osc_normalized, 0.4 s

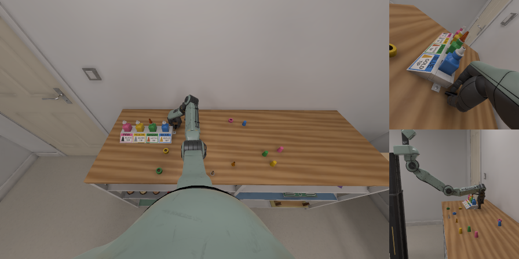R 737 201 25, 0 0 -100, 12 99 0, 3, tips 19 40 148, 22 69 150, 8 54 76, -13 51 68. Base. Head 5 50. Camera 107 6 758, 64 5 -77, 8 -100 0

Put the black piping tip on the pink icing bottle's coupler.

[-0.008, -0.108, 0.100, -0.001, 0.000, -0.233, 1.00, -0.007, -0.038, 0.013, -0.007, 0.038, 0.013, 0.000, 0.000, 0.000, 0.000, -0.001, 0.008, 0.000, 0.000, 0.000, 0.000, 0.000]
